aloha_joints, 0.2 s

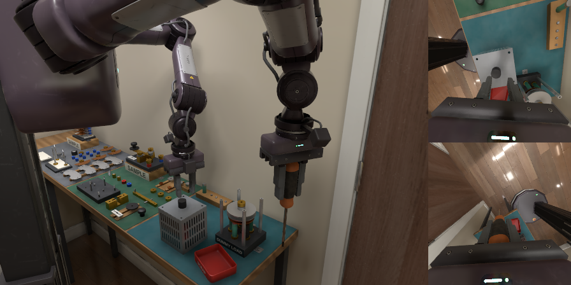R joints 116 53 -127 115 -69 7 -122, 431 -250 333, 0 0 -100, -100 -1 0, 29. L joints 87 23 -128 117 -56 -19 101, 299 91 177, 0 0 -100, 98 21 0, 34. Torso joints 944. Base. Camera 116 -721 647, 30 88 -36, 94 -33 -1
[1.517, 0.398, -2.230, 2.045, -0.969, -0.338, 1.768, 0.31, 2.019, 0.921, -2.222, 2.001, -1.199, 0.125, -2.138, 0.26, 0.944, 0.000, 0.000, 0.000]

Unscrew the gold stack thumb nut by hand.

[1.545, 0.368, -2.235, 2.012, -0.958, -0.294, 1.314, 0.31, 2.017, 0.921, -2.223, 2.001, -1.197, 0.123, -2.138, 0.00, 0.945, 0.000, 0.000, 0.000]
